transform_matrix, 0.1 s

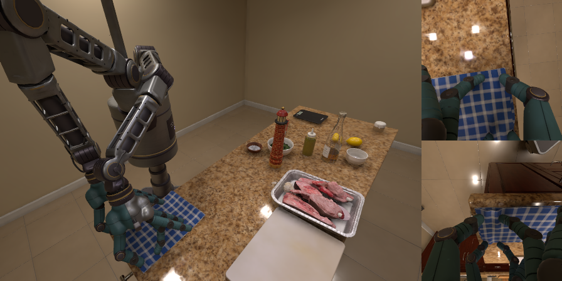R 56 -630 943, 23 -23 -95, 70 71 0, 38, tips 0 -35 232, 37 165 206, 0 31 235, -37 164 207. L 185 -751 943, 24 -29 -93, -78 -62 -1, 38, tips 0 35 232, 37 -163 207, 0 -32 234, -37 -164 207. Camera 466 -1155 1679, -4 84 -53, 100 1 -6
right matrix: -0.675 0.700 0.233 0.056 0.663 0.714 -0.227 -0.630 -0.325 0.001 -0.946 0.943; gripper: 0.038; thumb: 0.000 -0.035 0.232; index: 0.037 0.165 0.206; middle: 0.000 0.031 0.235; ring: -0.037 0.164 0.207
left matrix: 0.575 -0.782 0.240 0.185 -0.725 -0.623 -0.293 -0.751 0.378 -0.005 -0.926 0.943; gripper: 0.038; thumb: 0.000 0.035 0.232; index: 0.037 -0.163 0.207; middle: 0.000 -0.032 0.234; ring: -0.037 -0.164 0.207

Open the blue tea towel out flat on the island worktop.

right matrix: -0.674 0.701 0.233 0.056 0.663 0.714 -0.226 -0.630 -0.325 0.002 -0.946 0.942; gripper: 0.028; thumb: 0.000 -0.030 0.232; index: 0.037 0.164 0.206; middle: 0.000 0.026 0.234; ring: -0.037 0.164 0.206
left matrix: 0.575 -0.782 0.241 0.185 -0.726 -0.623 -0.292 -0.751 0.378 -0.007 -0.926 0.942; gripper: 0.029; thumb: 0.000 0.030 0.232; index: 0.037 -0.164 0.207; middle: 0.000 -0.027 0.234; ring: -0.037 -0.164 0.206
